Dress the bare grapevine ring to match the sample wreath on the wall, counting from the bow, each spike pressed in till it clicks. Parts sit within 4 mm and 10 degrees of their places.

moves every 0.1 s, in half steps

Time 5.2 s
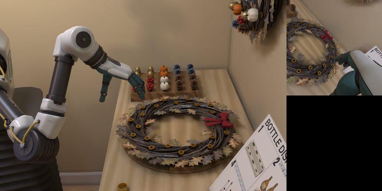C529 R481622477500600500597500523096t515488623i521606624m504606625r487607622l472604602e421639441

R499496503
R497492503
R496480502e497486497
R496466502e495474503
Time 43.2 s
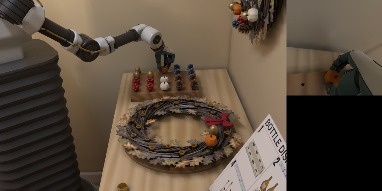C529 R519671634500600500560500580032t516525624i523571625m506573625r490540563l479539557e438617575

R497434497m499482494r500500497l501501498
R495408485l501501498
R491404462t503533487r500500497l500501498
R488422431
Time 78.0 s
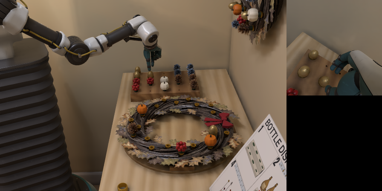C529 R503662620500600500512500599034t515524624i524573625m506572625r490540566l479539559e429618569

R498546501t501512497i499493499m500494498r500500498l500501498
R496536502t499494501i500501501m500502501r500500501l500500501
R498526501t499494501
Rt499491502i501503501
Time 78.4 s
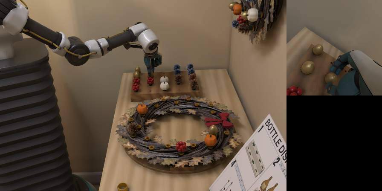C529 R503670620500600500512500599030t515526624i523570625m506570625r490540565l479539559e429618569

R498504501t500496501
Rt500499500
hold
R496496502
Rt500511500i500489500m500489500
Rt501508499i499496499m500497499
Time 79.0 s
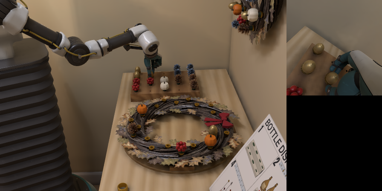C529 R503671620500600500512500599031t515524624i524570626m506570625r490540566l479539559e429618569

Rt500503500i500496500m500497500
Rt500503499i499497499m500498499
Rt501515496i499488498m500491498r500500498l500500498
Rt503529490i498483495m500485495r500500497
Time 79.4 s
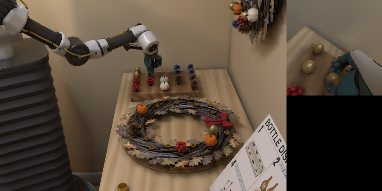C529 R503671620500600500512500599021t515528624i524564625m506565625r490540566l479539559e429618569

Rt504534486i498482494m500484494l501500497
Rr500500497
R498480501t504534485i497482493m499483492r500500497l501501498
R498450501l501500498
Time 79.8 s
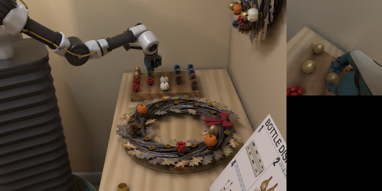C529 R503671620500600500512500599019t515530624i525563625m507565625r490540562l479539556e429618569

R497416495500504500500t503526490i496485495m499486494r500500497l500500498
R500396485500508500500t503523492i496487496m499488495l500500498
R505400458500512500500m499487495r500501497l500500498
R513420428500516500500t504526490i497485495m499486494l500501498
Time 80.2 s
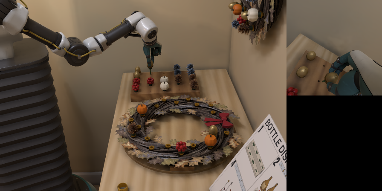C529 R504654617501600500516500599019t515530624i524564626m506564625r490540559l479540553e428619568

R516450402500518500500t504528489i498483494m499485494r500501498l500501498
R518470388498518501500t504530488m499485493
R519484383499518503500i497482494r499501499l500501499
R520490382501518502500r499501499
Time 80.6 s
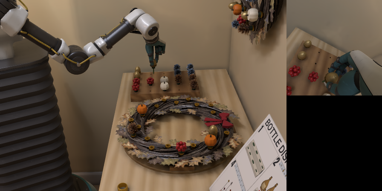C529 R508647597500600500528500596018t515530624i525564626m505563625r490541557l479541552e431623555

R519492383500518500500l500501499
R519490385500518500500
R519490385500518500500
R521492384500518500500t503529489i498483494m501486494r500501499
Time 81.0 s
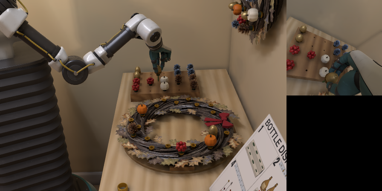C529 R512646575500600500539500592018t515530624i524564626m505563625r490542556l478542551e432625537

R520492382500518500500
R519492383500518500500
R519490383500518500500t503527489m500487494
R519490383500518500500t503526490i496484494
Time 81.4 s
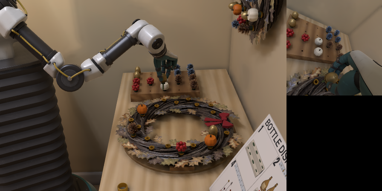C529 R516645552500600500550500587018t515530624i525564626m506564625r490543556l478542551e433623517

R520490382500518500500t503525490i497485494
R519492383500518500500t503525491
R519492383498518501500
R519490383499518498500t503528489i497485495
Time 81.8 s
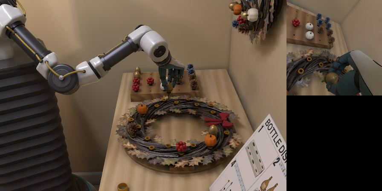C529 R521644530500600500559500580019t516530624i525563625m506564625r490543556l478542551e432616500

R519490385499518498500
R518490386499518498500
R516490398500518500500t503525490m499488494
R514492416500518500500t502520493i497488496m499490495
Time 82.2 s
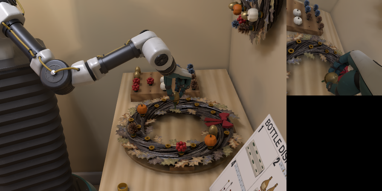C529 R525643509500600500569500573019t516530624i525563626m506564625r490543556l478542551e431608488

R508494446500516500500
R503494474t502521493m500490496
Rt502523492i498487496
Rt502524492i498486496m500489496
